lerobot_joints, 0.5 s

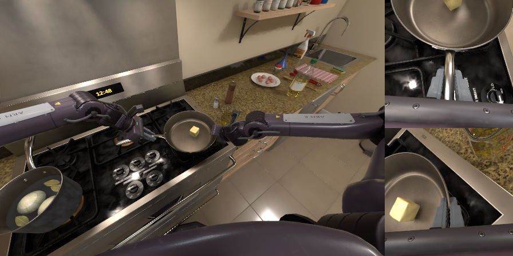R joints 96 62 -119 121 -33 -40 -29, 537 -206 1020, 68 8 -73, -22 -92 -31, 4. L joints 100 47 -112 97 -45 21 -116, 536 105 1051, 8 -54 -84, -99 -14 0, 18. Torso joints 836. Base. Head -10 49. Camera 136 -14 1544, 65 -11 -76, -17 -98 0
{"right_j1.pos": 96.3, "right_j2.pos": 62.4, "right_j3.pos": -119.3, "right_j4.pos": 121.3, "right_j5.pos": -32.6, "right_j6.pos": -39.6, "right_j7.pos": -29.2, "right_grip.pos": 3, "left_j1.pos": 100.2, "left_j2.pos": 47.5, "left_j3.pos": -112.2, "left_j4.pos": 97.4, "left_j5.pos": -44.6, "left_j6.pos": 21.0, "left_j7.pos": -115.7, "left_grip.pos": 16, "t1.pos": 835.9, "forward.pos": 0.0, "left.pos": 0.0, "turn_left.pos": 0.0, "pan.pos": -10.0, "tilt.pos": 48.7}

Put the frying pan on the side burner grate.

{"right_j1.pos": 95.5, "right_j2.pos": 63.6, "right_j3.pos": -120.2, "right_j4.pos": 121.2, "right_j5.pos": -28.5, "right_j6.pos": -38.7, "right_j7.pos": -33.0, "right_grip.pos": 0, "left_j1.pos": 99.7, "left_j2.pos": 47.3, "left_j3.pos": -112.4, "left_j4.pos": 96.9, "left_j5.pos": -44.2, "left_j6.pos": 21.1, "left_j7.pos": -116.4, "left_grip.pos": 0, "t1.pos": 836.1, "forward.pos": 0.0, "left.pos": 0.0, "turn_left.pos": 0.0, "pan.pos": -10.2, "tilt.pos": 48.7}
